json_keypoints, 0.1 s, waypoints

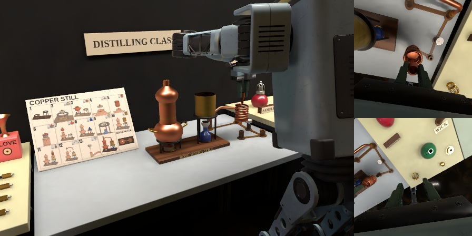R 483 -203 1127, 0 0 -100, 0 -100 0, 50. L 441 118 961, 0 -1 -100, 33 -94 1, 24. Base. Camera -722 577 1257, 94 -12 -31, -14 -99 -4
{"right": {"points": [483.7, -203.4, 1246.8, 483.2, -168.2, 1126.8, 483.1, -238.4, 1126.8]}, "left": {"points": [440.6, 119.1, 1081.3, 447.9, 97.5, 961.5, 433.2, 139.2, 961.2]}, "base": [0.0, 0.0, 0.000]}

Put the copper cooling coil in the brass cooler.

{"right": {"points": [482.8, -203.7, 1247.4, 482.9, -168.6, 1127.4, 482.8, -238.8, 1127.4]}, "left": {"points": [438.0, 133.7, 1126.3, 441.5, 123.7, 1006.4, 434.7, 142.5, 1006.3]}}
